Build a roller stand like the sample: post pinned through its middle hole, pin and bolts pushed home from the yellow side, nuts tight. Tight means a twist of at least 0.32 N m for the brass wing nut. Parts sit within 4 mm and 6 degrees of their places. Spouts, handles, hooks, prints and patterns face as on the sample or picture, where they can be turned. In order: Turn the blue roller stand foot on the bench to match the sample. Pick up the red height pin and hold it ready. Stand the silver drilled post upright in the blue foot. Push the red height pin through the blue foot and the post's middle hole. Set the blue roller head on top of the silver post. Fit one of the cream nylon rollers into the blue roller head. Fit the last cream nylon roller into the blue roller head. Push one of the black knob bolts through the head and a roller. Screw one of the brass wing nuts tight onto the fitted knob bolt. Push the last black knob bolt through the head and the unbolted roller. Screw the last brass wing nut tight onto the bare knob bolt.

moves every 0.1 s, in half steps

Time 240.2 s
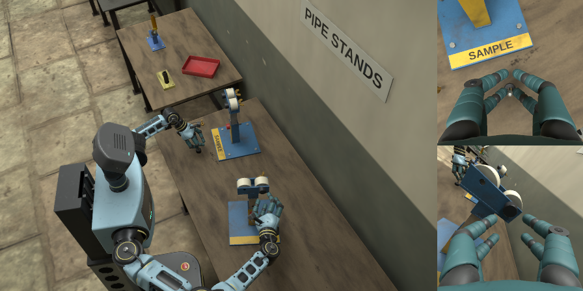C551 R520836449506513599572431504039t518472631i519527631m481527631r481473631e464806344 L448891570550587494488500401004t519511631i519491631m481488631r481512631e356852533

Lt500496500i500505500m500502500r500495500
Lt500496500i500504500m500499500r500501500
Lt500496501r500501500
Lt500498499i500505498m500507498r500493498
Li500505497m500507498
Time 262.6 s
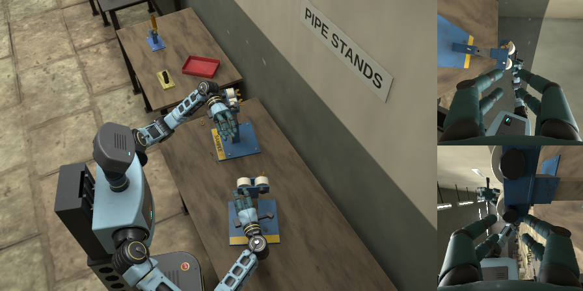C551 R496832453475505597500600495041t519472631i519529631m481528631r481472631e456832345 L487812517539533414523406475022t519519631i519481631m481481631r481519631e408844554

R498500493 L437510632518452534500t500499500i500501500m500501500r500499500e423476532
L437520632516452538500i500501500m500501500r500499500
R498498493 L437528631514452539500t500499500
L440538629513452541500i500501500m500501500r500499500e434472519
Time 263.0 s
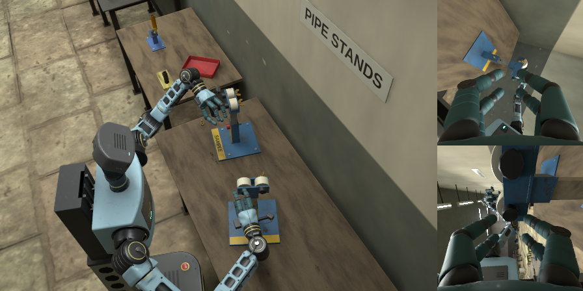C551 R496832452475505597500600495041t519472631i519529631m481528631r481472631e456832344 L477815540553549431548415477020t519518631i519482631m481482631r481518631e396841559

R498498493 L440546627512452544500t500499500i500501500m500501500r500499500e434466519
R498500493 L441554626511452546500e434456519
R498500493 L444560624511454546500e438452519
R498500493 L447566621511456546500e448452516
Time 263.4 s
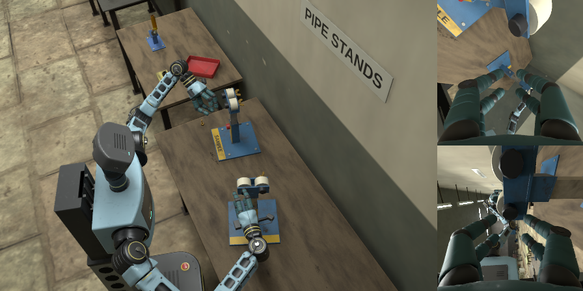C551 R496832452475505597500600495041t519472631i519529631m481528631r481472631e456832344 L467824563555567450573432489019t519517631i519483631m481483631r481518631e384835562

R498498493 L450574618513458549500
R498498493 L451582614513460549500
R500498494 L455590611514464550500
R500500494 L456596607517466548500
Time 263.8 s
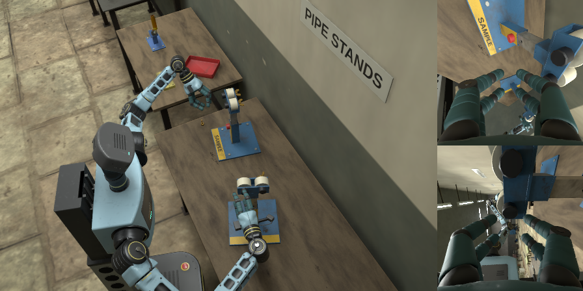C551 R496832451475505597500600495041t519472631i519529631m481528631r481472631e455832343 L460837583544583467589455505018t519517631i519483631m481483631r481517631e380829564

R498498493 L458602602520470547500
R499498491 L462608597520474545500
L464616589521478541500
R498500493 L468622584524482540500
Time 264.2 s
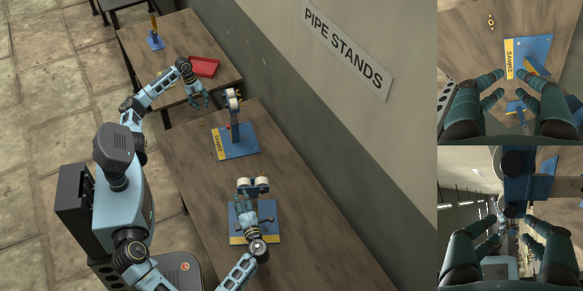C551 R496832450475505597500600495041t519472631i519529631m481528631r481472631e455832343 L454855600525595482596478516018t519517631i519483631m481483631r481517631e381823566

R498500493 L474630575525486538500
R498500493 L479630567524490534500
R498500493 L481624553520492526500e542462513
R498500493 L481610542517494519500e540492506
